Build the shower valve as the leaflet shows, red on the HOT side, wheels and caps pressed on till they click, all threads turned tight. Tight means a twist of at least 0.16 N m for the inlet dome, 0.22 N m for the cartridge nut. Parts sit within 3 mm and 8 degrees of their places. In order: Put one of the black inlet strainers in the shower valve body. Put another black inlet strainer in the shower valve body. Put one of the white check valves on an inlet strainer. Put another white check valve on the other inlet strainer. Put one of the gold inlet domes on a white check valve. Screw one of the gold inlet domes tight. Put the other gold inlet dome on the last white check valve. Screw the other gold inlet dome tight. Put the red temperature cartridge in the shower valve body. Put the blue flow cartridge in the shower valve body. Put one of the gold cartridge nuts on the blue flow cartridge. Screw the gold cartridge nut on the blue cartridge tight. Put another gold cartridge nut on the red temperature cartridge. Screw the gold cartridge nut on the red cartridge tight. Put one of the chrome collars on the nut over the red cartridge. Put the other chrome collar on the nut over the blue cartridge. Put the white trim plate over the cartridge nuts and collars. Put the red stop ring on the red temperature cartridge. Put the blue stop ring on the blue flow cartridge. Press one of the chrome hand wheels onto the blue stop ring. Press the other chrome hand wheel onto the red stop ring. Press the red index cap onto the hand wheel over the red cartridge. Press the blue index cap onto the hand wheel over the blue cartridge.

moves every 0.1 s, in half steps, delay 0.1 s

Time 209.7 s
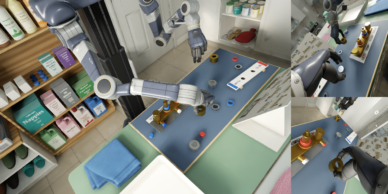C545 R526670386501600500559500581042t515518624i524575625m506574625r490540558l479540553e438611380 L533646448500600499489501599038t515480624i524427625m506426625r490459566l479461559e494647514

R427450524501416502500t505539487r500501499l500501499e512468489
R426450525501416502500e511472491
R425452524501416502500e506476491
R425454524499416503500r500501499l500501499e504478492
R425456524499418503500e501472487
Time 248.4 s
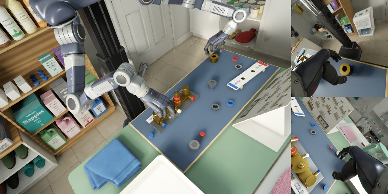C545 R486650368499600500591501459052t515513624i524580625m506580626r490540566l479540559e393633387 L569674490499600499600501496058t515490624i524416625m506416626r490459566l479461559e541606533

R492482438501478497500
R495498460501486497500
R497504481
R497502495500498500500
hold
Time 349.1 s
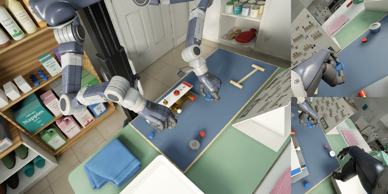C545 R485646353500600501597500476052t515513624i524580625m506580626r490540566l479539560e392626380 L538673400500600499438501578015t518475607i517433608m506456565r490459558l479459553e552587486

L405454498e489494459
L403454499e486490450
L402456498e481490443
L402460498e475498440
L402466498501502502500e469504439
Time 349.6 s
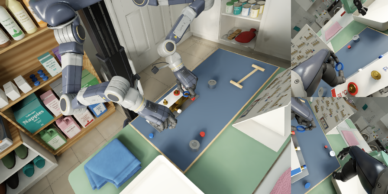C545 R485646353500600501597500476052t515513624i524580625m506580626r490540566l479539560e392627380 L512660399500600500439501579015t518475607i517433608m506455564r490458558l479459553e549584473

L411486499e466510441
L425508499e465516447
L450524500
L474534501
L492526503
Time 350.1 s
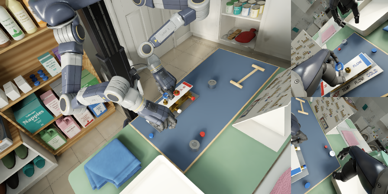C545 R485646353500600501597500476052t515513624i524580625m506580626r490540566l479539560e392626380 L490659398500600500439500579015t518475607i517433608m506455564r490458558l479459553e540588458

hold
hold
L499498503
hold
L497504502
L495514503
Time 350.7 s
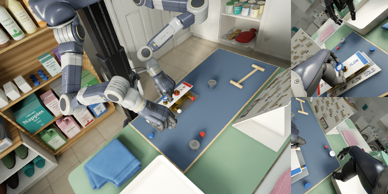C545 R485646353500600501597500476052t515513624i524580625m506580626r490540566l479539560e392626380 L489662398500600500439500579015t518475607i517433608m506455564r490458558l479459553e539590458

L496522505
L498526504
L499524503
L499518503t498498499i501505498r500499499
L499510503e498500497
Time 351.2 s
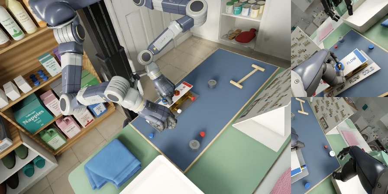C545 R485646353500600501597500476052t515513624i524580625m506580626r490540566l479539560e392626380 L489668398500600500439500579015t518475607i517433608m506455564r490458558l479459553e537594458

hold
hold
hold
hold
hold
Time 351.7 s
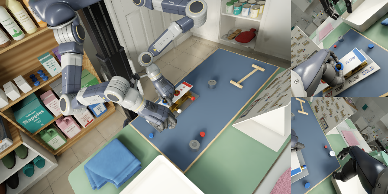C545 R485646353500600501597500476052t515513624i524580625m506580626r490540566l479539560e392626380 L488669398500600500439500579015t516475607i517433608m506455564r490458557l479459552e537594457

hold
L502498503
hold
hold
L501504502
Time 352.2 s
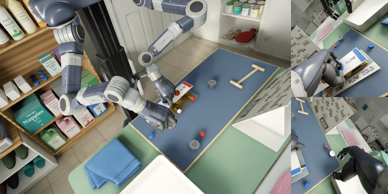C545 R485646353500600501597500476052t515513624i524580625m506580626r490540566l479539560e392626380 L489669399500600500439500579015t516475607i517433608m506455564r490458557l479459552e537594458

L501508502
hold
hold
hold
R514510500t500499500i500501500m500501500 Lt500499499i500503499
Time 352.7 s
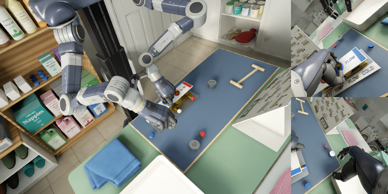C545 R485646353500600501597500476052t515513624i524580625m506580626r490540566l479539560e392626380 L489670398500600500439500579015t516475607i517433608m506455564r490458557l479459552e537595458

R529524497 Lt500499500i500501500
R548542492500498500500 Lt500502500i500498500
R563554490 Lt499503500i500497500
R570560487 L502486503t499504500i500496500
R573562487 L507470507500504500500t499505500i499495500m500501503r500501502l500500502
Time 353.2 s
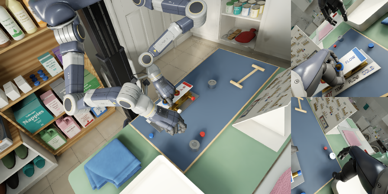C545 R494655351500600501597501477053t515513624i524581625m506581626r490540566l479539560e399626379 L489670398500600500439500579018t516477607i517431608m506455564r490458557l479459552e537595458

R569562488499498498500 L524458515500514500500t500503500m500501505r500502503l500500503
R563562490 L547452524500524500500m500500506r500502506l500501503e550446558
R546552493 L568448534498530501500m500500506r500501505l500500503e560430587
R525538498 L580448541498534501500m500500505r500500504l500500502e558422608
R508518502497500499500e509500503 L583446541500536500500r500500502l500500502e546416616
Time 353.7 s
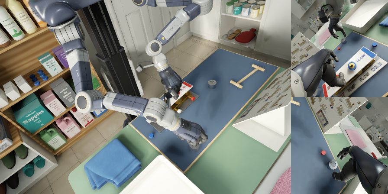C545 R512672347499600501598501478053t515513624i524581625m506581626r490540566l479539560e414624378 L499659403500600500452500588025t516481607i516426608m506456571r490460563l478460556e547583470

Re505500497 L580448541500534500500r500500502e528410611
R498498501 L575452537500532500500m500500501
L570460533500530500500l500500501
L554478524500524500500e494446559
L533496514500516500500l501501502e498486533
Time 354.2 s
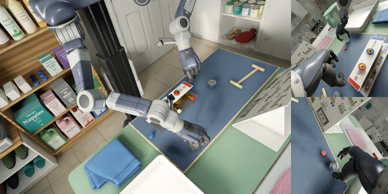C545 R513675347500600500598500478053t515513624i524581625m506581626r490540566l479539560e415624379 L521646413500600500482500598024t516481607i516426608m506456574r490460565l478460558e554559498

L514502507l501501501e501504516
L504502502500502500500e501504502
hold
hold
hold
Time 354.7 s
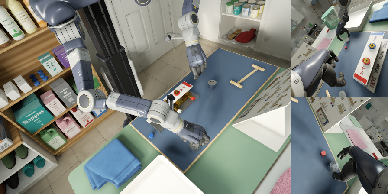C545 R513675347500600500598500478053t515513624i524581625m506581626r490540566l479539560e415624379 L526646415500600500489500599024t516481607i516426608m506456574r490460566l479461559e554558504

hold
L496500501
L494500502
hold
hold
hold
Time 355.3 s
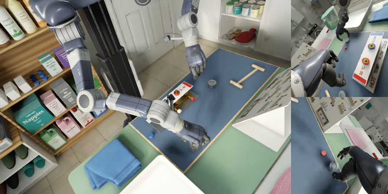C545 R513675347500600500598500478053t515513624i524581625m506581626r490540566l479539560e415624379 L525646415500600500489500599024t516481607i516426608m506456574r490460566l479461559e554558503

R498508501
R499522498
R500536500
R500544500
R498538501499498498500
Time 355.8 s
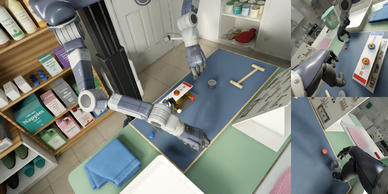C545 R513681347499600500598501478053t515513624i524581625m506581626r490540566l479539560e416625380 L525646415500600500489500599024t516481607i516426608m506456574r490460566l479461559e554558503

R498526501
R497512502
R497502502
R498498501
hold
Rt500505500i500496500m500495500
Ri500495500
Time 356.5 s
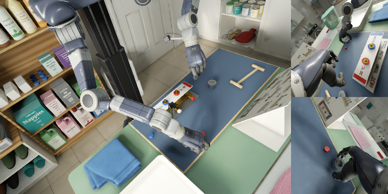C545 R513686346500600500598500479053t515513624i524581625m506581626r490540566l479539560e417626381 L525646415500600500489500599024t516481607i516426608m506456574r490460566l479461559e554558503

Rt500505500i500495500m500494500
Rt500504500i500495500m500494500
Rt500504500i500495500m500494500
R498500501500498500500i500495500m500494500
Rt499500500i500499500m500499499
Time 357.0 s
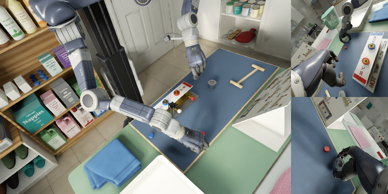C545 R513686346500600500598500479040t515518624i524574625m506573626r490540566l479539560e417626381 L525646415500600500489500599024t516481607i516426608m506456574r490460566l479461559e554558503

Rt500511498i499495499m500495498r500500499l500500499
Rt501522495i499491498m500490496r500500497l501500497
Rt502530492i499487497m499486495
R497496502502498499500t502528492r500500497l501501497
R498486504t502528492i498485496m499485495r500500497l501501497
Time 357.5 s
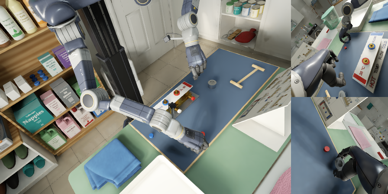C545 R513686346500600500598500480036t515520624i524572625m506571625r490540564l479539557e417626381 L525646415500600500489500599024t516481607i516426608m506456574r490460566l479461559e554558503

R496474508500500500500
R488462525r500500497l500500498
R477456544
R467452563r500500497l500500498e455518508
R460452577
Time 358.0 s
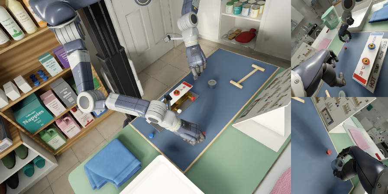C545 R510677353501600500598500480036t515520624i523572625m506571625r491540560l479540554e412628382 L525646415500600500489500599024t516481607i516426608m506456574r490460566l479461559e554558503

R459452583
R461452582501502502500r499501498l500501499
R461452582
R461452582e476518526
R459454583e479516523
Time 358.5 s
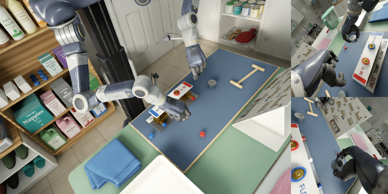C545 R500664375501600500598499479036t515520624i523572625m506571625r490541557l479541552e401635389 L525646415500600500489500599024t516481607i516426608m506456574r490460566l479461559e554558503

R459454583r500502499l500501499e486514522
R461458579e491514523
R466466571501500502500e494512523
R473484554e494512521
R483500533e495510518
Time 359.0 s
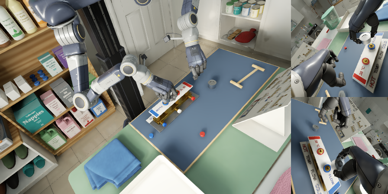C545 R490653395501600500598499479036t515520624i523572625m506571625r490543556l478542551e396640397 L525646415500600500489500599024t516481607i516426608m506456574r490460566l479461559e554558503

R491506516e497506509
Re498500501
hold
R498498501
R498500501
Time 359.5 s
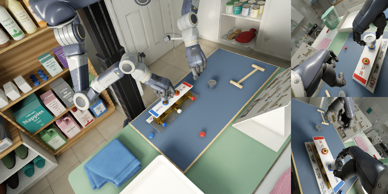C545 R489654398500600501598500479036t515520624i523572625m506571625r490543556l478542551e395641400 L525646415500600500489500599024t516481607i516426608m506456574r490460566l479461559e554558503

R496510501
R494522499499502498500
R496524501
R498520501
R498512501
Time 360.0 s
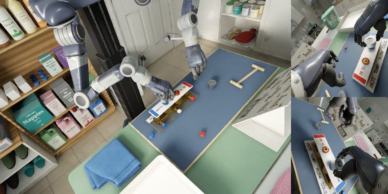C545 R488659398501600500598500478036t515520624i523572625m506571625r490543556l478542551e393643404 L525646415500600500489500599024t516481607i516426608m506456574r490460566l479461559e554558503

hold
hold
R499502498
R499500498
R500500500t502529492m500486496
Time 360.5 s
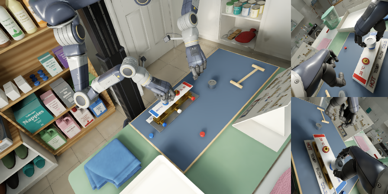C545 R488659398501600500598499478036t515520624i523571625m506571625r490543556l478542551e393643405 L525646415500600500489500599024t516481607i516426608m506456574r490460566l479461559e554558503

R501500502
R501500504
R499502506
R496502505
R493500504
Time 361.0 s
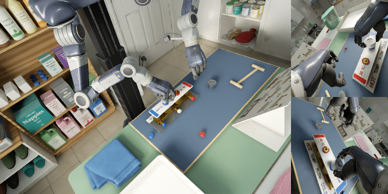C545 R489659398501600500598499478036t515520624i523571625m506571625r490543556l478542551e393643404 L525646415500600500489500599024t516481607i516426608m506456574r490460566l479461559e554558503

R492502503
R493502500
R496498498500500500500
R498498497
R499498496
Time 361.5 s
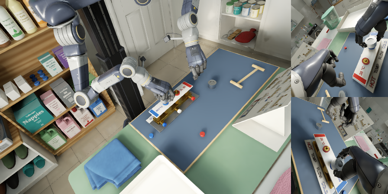C545 R488659398500600500598500478036t515520624i524571625m506571626r490543556l478542551e393644406 L525646415500600500489500599024t516481607i516426608m506456574r490460566l479461559e554558503

R501498497
R500500500
R499502503
hold
hold
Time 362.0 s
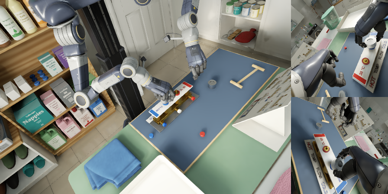C545 R488660398500600500598500478036t515520624i524571625m506571626r490543556l478542551e393643405 L525646415500600500489500599024t516481607i516426608m506456574r490460566l479461559e554558503

R498500501
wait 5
R498500501
hold
hold
R498504501
R498510501
R498516501
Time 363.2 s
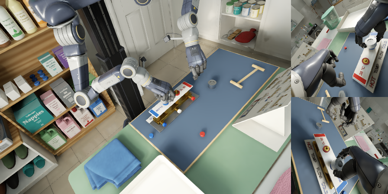C545 R488660398500600500598500478036t515520624i524571625m506571626r490543556l478542551e393644406 L525646415500600500489500599024t516481607i516426608m506456574r490460566l479461559e554558503

R498520501e494504506
R498518501e493502504
R498516501e497502507
R500516500
hold
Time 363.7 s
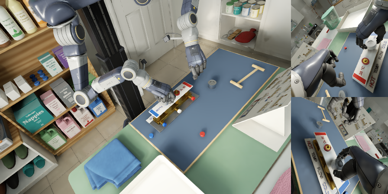C545 R488663398501600500598499478036t515520624i523571625m506570625r490543556l478542551e392644408 L525646415500600500489500599024t516481607i516426608m506456574r490460566l479461559e554558503

L499500498
hold
R499512498
R499506498
R500500500
R500496500
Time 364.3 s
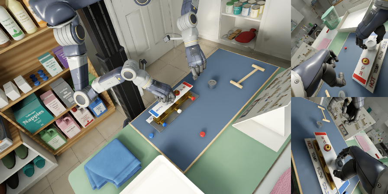C545 R488663398501600500598499478036t515520624i524571625m506570625r490543556l478542551e392644407 L525646415500600500489500599024t516481607i516426608m506456574r490460566l479461559e554558503

R497494499
R497494499
hold
R498494501
hold
